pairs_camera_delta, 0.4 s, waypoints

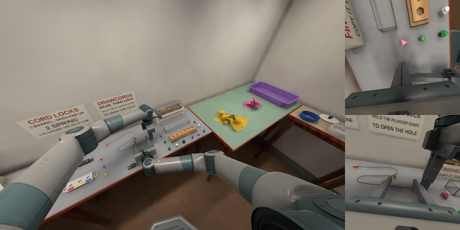R -230 186 834, -42 -36 83, 90 -31 32, 75. L -161 169 868, 0 74 67, 44 60 -66, 1. Base. Camera 731, 0 -74 -67

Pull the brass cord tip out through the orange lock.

R: position x=+1 y=+5 z=+3 rotation rx=-1.2 ry=-0.2 rz=+0.3 | L: position x=+3 y=-1 z=+2 grip=-1 | base forward=+0 left=+0 turn_left=+0.0
